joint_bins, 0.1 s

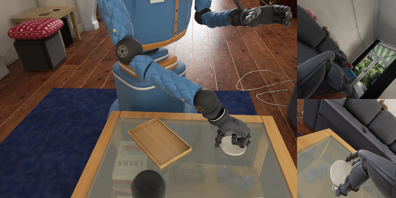R joints 47 8 -34 51 46 -42 -38, 638 -103 18, 1 0 -100, 69 72 1, 58, tips 17 -4 124, 28 97 125, 6 45 66, -13 42 59. L joints 3 15 -14 125 0 -6 94, 544 123 384, 55 -84 7, -81 -55 -22, 96, tips 17 13 122, 29 -106 124, 6 -107 125, -18 -107 121. Torso joints 152. Camera 954 -636 608, -70 45 -55, 59 81 -8

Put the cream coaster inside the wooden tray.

127 129 128 131 127 126 130 115 128 128 128 128 128 128 128 128 128 128 128 128 128 128 128 128 128 128 128 255 128 128 128 128 128 128 128 128 128 128 128 128 128
